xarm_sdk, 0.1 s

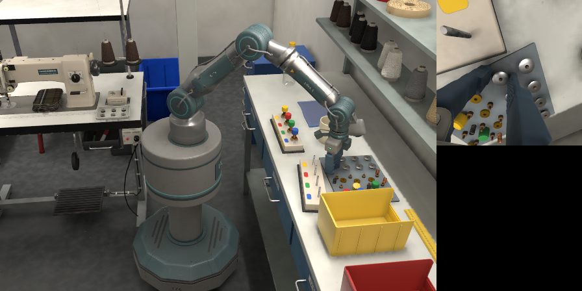R 622 -184 22, 6 12 -99, 50 85 13, 34. Camera 357 -1580 1025, -10 82 -56, 99 12 0
arm.set_servo_cartesian([621.8, -184.5, 22.3, 172.4, -0.3, 149.6])
arm.set_gripper_position(325)

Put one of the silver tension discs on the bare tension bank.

arm.set_servo_cartesian([620.8, -186.6, 21.8, 172.4, -0.2, 149.6])
